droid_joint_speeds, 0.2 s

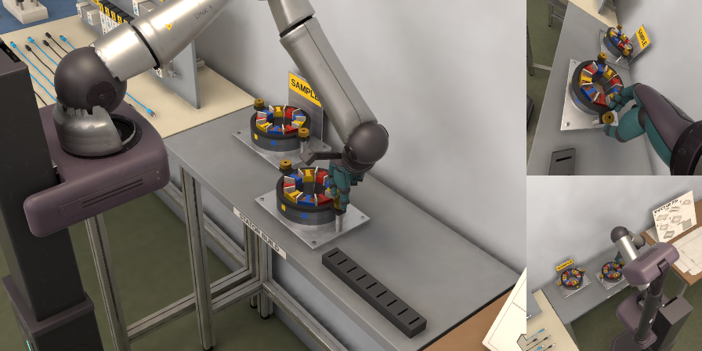R joints 5 69 -38 92 -92 -71 29, 493 -148 948, 1 0 -100, 48 88 0, 33, tips 15 23 124, 24 71 125, 6 70 125, -10 40 66, -22 40 59. Torso joints 881. Base. Camera -268 -969 1806, 46 67 -58, 81 -58 -2

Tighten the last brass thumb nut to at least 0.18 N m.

[-0.10, 0.29, -0.12, -0.81, -1.05, -0.64, -0.87, 0.65, 0.000, 0.000, 0.000, 0.000, 0.000, 0.000, 0.000, 0.000, 0.000, 0.000, 0.000, 0.000, 0.000, 0.000, 0.000, 0.002, 0.000, 0.000, 0.00]
